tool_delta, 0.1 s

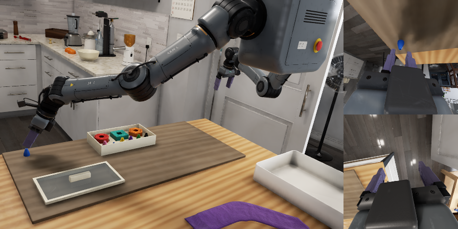R 349 424 1754, -9 98 19, 79 -5 61, 94. L -475 536 1032, -46 89 -6, 12 0 -99, 30. Base. Camera 608, 4 34 94, 99 -11 0

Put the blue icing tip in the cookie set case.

R500500500 L504498506500499500500 B500500500
